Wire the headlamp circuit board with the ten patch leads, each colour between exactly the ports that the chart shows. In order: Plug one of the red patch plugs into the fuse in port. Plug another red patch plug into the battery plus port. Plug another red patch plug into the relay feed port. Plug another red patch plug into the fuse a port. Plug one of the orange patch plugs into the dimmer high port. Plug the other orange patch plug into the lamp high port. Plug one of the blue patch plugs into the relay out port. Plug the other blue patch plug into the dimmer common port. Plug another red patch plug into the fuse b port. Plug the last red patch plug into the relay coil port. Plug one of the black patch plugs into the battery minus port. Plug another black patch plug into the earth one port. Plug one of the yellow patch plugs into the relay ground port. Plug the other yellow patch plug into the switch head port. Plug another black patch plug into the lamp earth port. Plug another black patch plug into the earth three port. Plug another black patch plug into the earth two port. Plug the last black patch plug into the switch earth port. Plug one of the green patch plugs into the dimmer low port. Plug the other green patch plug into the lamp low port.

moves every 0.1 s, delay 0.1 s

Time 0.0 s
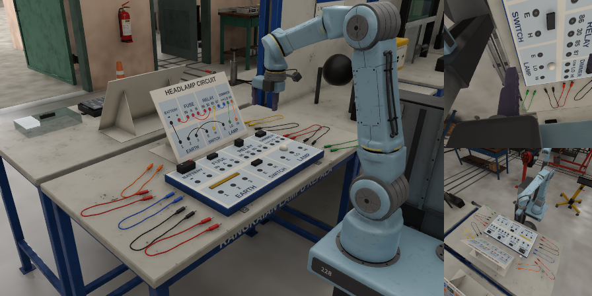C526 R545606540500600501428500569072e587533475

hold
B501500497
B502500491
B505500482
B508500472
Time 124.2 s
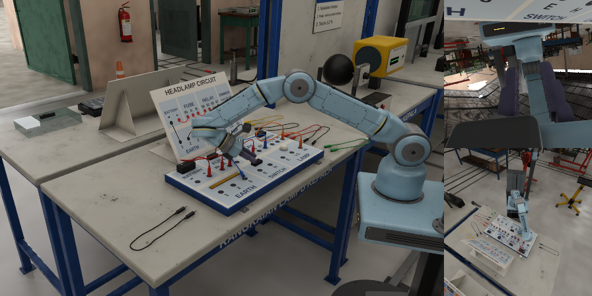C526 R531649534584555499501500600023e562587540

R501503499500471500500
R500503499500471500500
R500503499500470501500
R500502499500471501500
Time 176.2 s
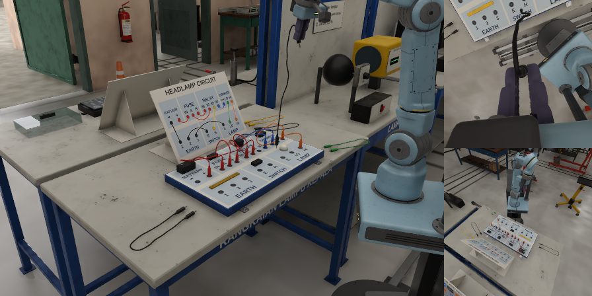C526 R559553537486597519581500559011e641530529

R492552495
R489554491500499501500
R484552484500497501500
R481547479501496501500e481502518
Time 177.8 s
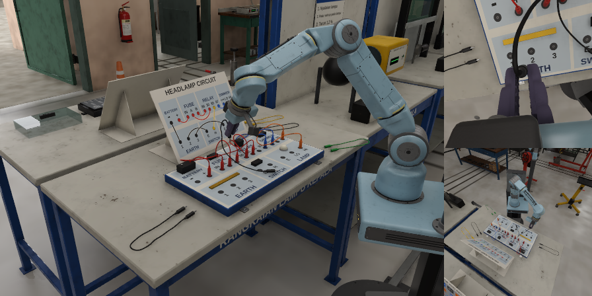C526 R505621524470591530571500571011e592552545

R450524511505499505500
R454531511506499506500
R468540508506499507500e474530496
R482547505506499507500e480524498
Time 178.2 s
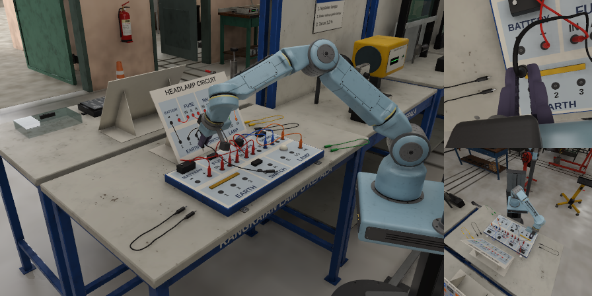C526 R484633528464586535569500572011e576566542

R493547502505500505500e485519497
R498540500504500503500e488516497
R500532500502500502500
R500522501
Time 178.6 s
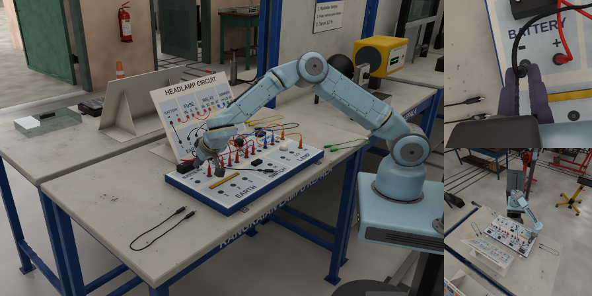C526 R481652529458581540569499572011e569575541

R500511500
hold
hold
hold
hold
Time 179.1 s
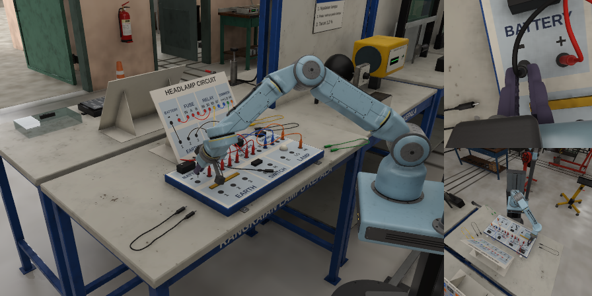C526 R481656529458581541569500572011e567577541

R499502500
R498505500
R499509500
R500510500
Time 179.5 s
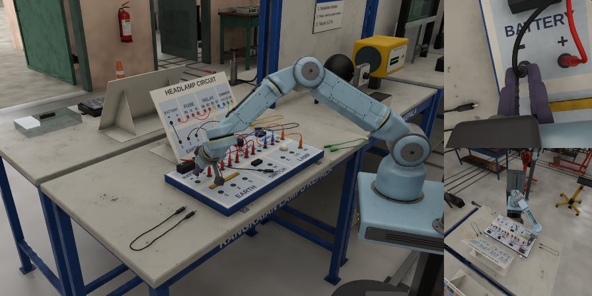C526 R481658529458581541569500572011e567578541

R500509500
R500508500
R500505501
R500503500
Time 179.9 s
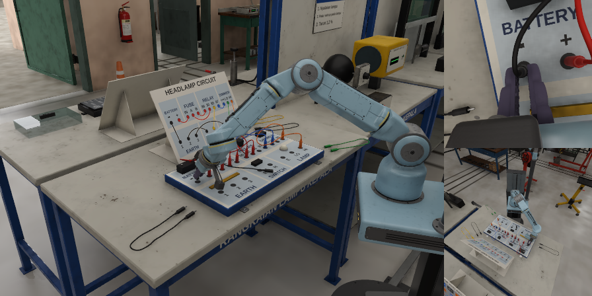C526 R481661529457581541569500572011e566580540

hold
hold
hold
R500506500
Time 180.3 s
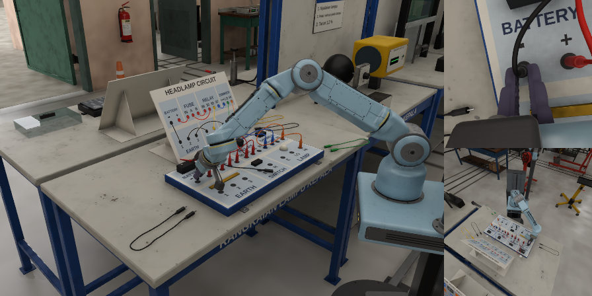C526 R481661529457581541569500572011e565580540

R500509500
R500512500
R500511500
R500511500
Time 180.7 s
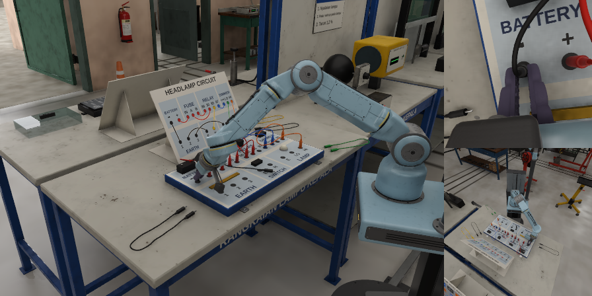C526 R481663529457580541569500572011e565581540

hold
R500503500
R500501500
R500500500
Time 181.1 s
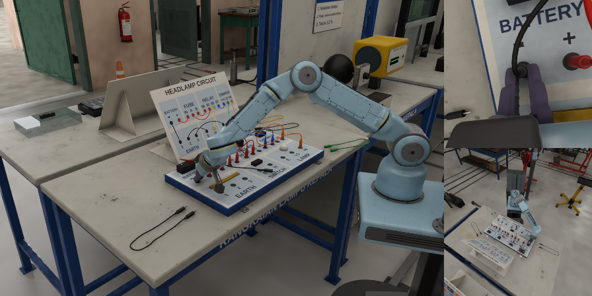C526 R481664529457580541569500572011e565581540

hold
hold
hold
R500500500500500500510
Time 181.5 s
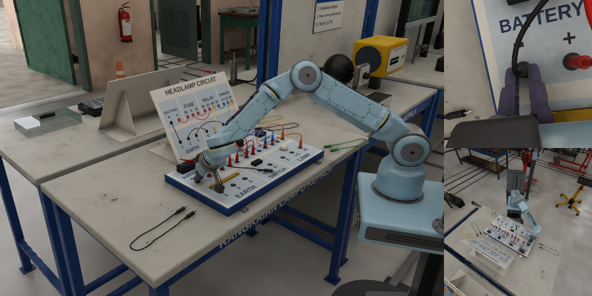C526 R481664529457581541569500572011e565581540

R500500500500500500507
hold
hold
R500499499
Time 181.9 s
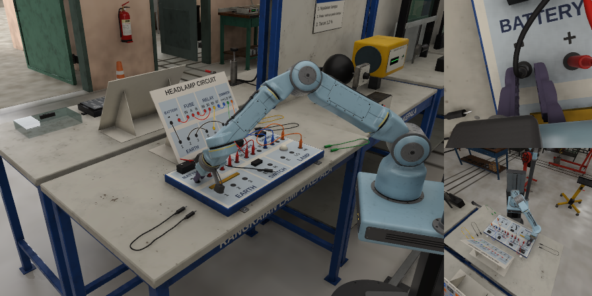C526 R481664529457581541569500573018e565581540

R501497497
R506493493499500499500
R514489488498499498500
R525486486494496494500
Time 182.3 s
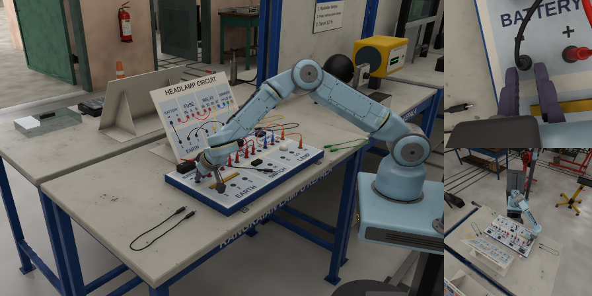C526 R482662527458581540569500572018e565580540

R538484486488492486500e519479526
R543484491484490481500e519484537
R541487496483489479500e517491539
R540490500484488477500e514498537
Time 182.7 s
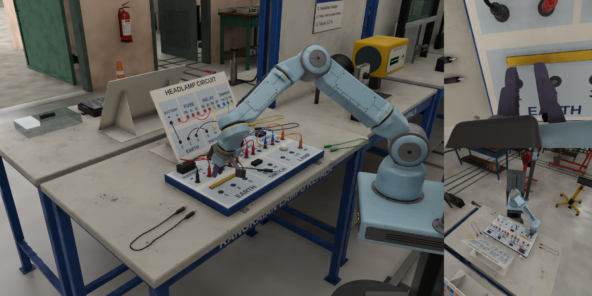C526 R499656522474594520560500580018e573572548

R539493505485488477500e510505534
R538494507485488476505
R537495510486488475500
R535497513487488474500
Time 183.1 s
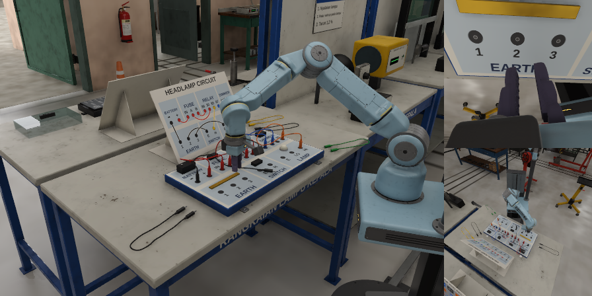C526 R516653524507600497545499589020e578572563

R533499515488488473500
R530500517490488473500
R528501520491488473500e488522507
R523503521492489474500
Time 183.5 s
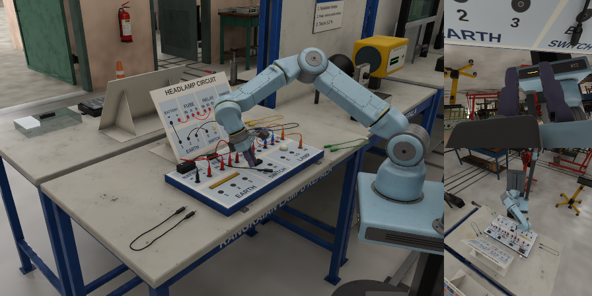C526 R529652530542590487530499595023e576578569

R518506523494489475500
R511508521496490478500
R505509519497492482500
R499510516498495488500
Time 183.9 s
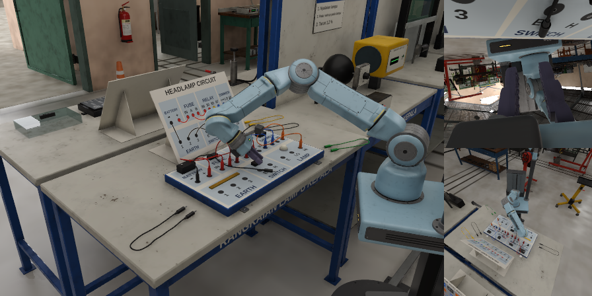C526 R537654540575565489514500599023e570587568

R495511513500498494500
R495509509
R498504504500500499500
hold
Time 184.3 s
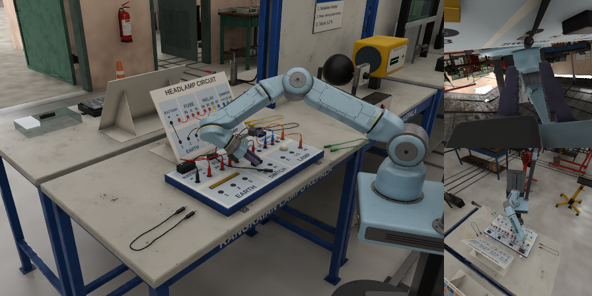C526 R535658545580559491512500599023e566593566

hold
R500500500
R504501500500501500500
R511504500500503500500
R516506501500505500500e510498520
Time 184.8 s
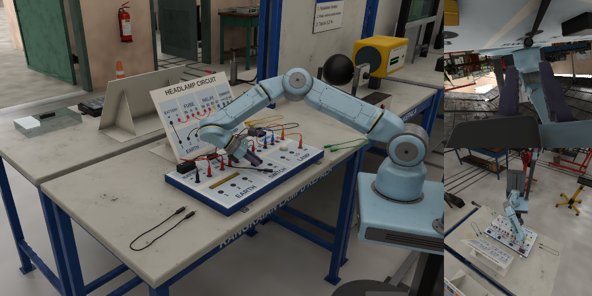C526 R536658545581558490512500599023e566594566

R518508500500505500500e511499521
R515511500500504500500e509501517
R511512499500503500500
R506511500500502500500
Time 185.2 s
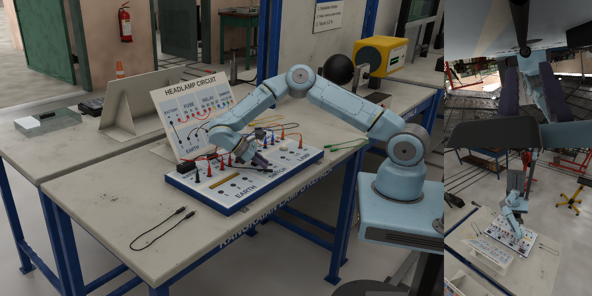C526 R543662545580559485519500598023e570593574

R502509500
R500505500
R500502500
hold
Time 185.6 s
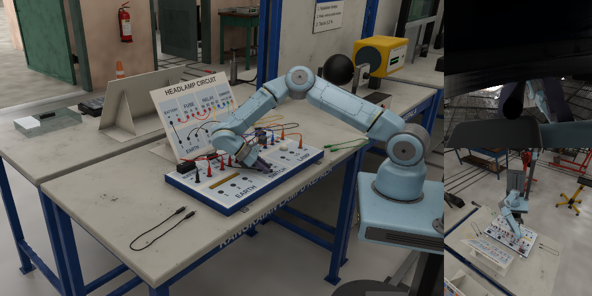C526 R544666545579558484520500598023e571595576

hold
R500500500500500500477
hold
hold
hold
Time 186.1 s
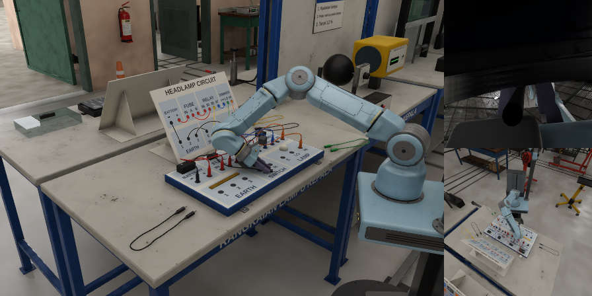C526 R545666545579559484520500598012e571595576

hold
hold
hold
hold
R499487500
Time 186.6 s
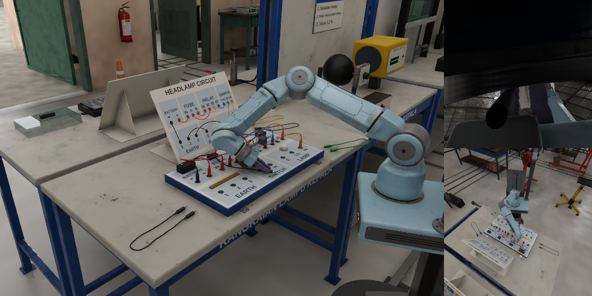C526 R545666545579559484520500598011e571595576

R498473499500501501500
R495458495500504501500e510476496
R491449492501508502500e512474495
R484446485502512505500
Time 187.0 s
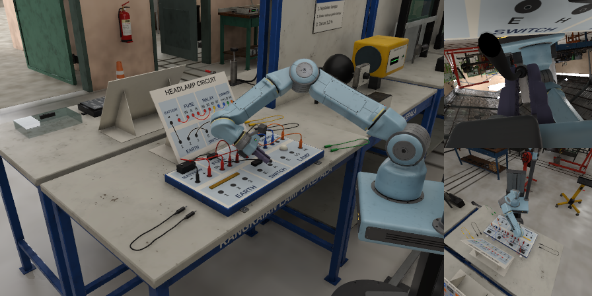C526 R543652543578560480525500597011e573588575

R478450479503516508500
R472461475505517513500
R469472473508517517500
R469483473511515520500
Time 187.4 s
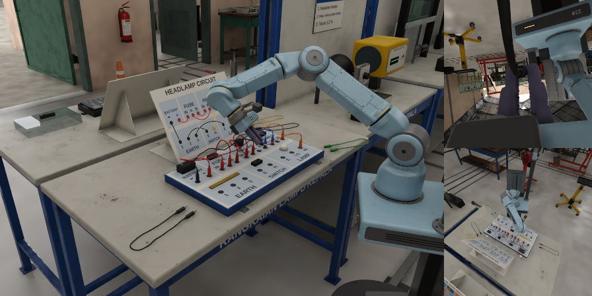C526 R533633534561573469546500589011e578577570

R469493475514513522500e507480483
R472500479515510522500
R473505481516508523500
R475509483517507523500
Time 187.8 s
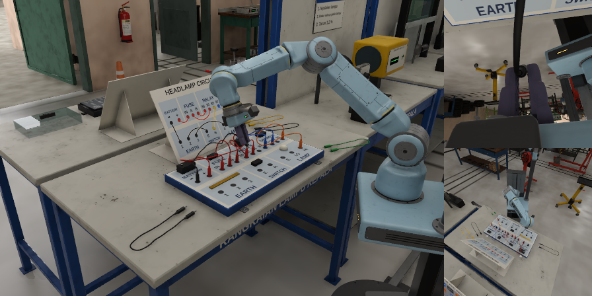C526 R520630524529593478561500579011e581568561

R477512485518506522500
R479515487519505522500
R481517489519504521500e502490474
R483519491518503521500
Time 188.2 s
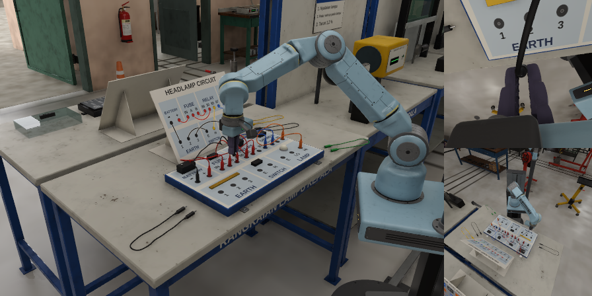C526 R510635518495600503567501574011e583561550

R484521492518502520500
R487522493517501517500
R489524494516501516500
R492525496513500514500
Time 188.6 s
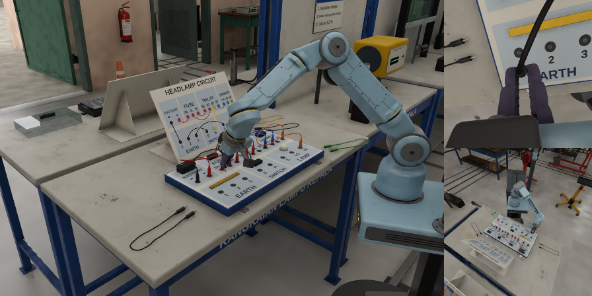C526 R503644515468591528569501572011e582559537

R495526496510500510500e489510479
R497526498506500506500e488512488
R499522500
R501512500
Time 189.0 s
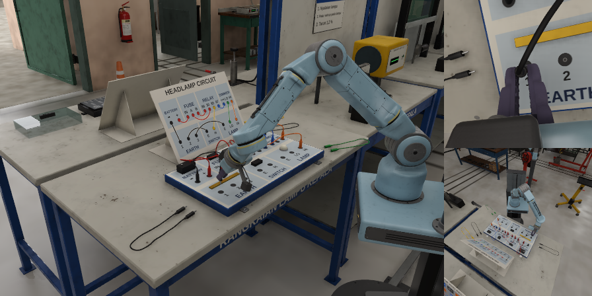C526 R501654513457581539569502572011e577563528

hold
hold
hold
R499503500
R499506500
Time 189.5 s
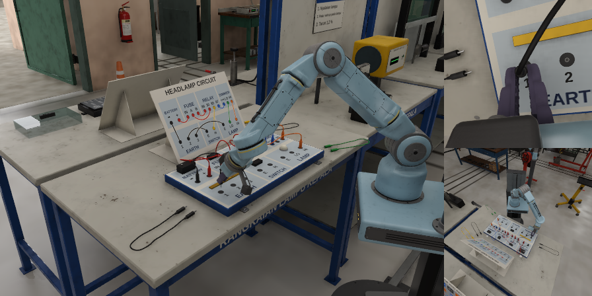C526 R501656513457581539569502572011e576564527

R500509500
R501511500
R501511500
R500509500
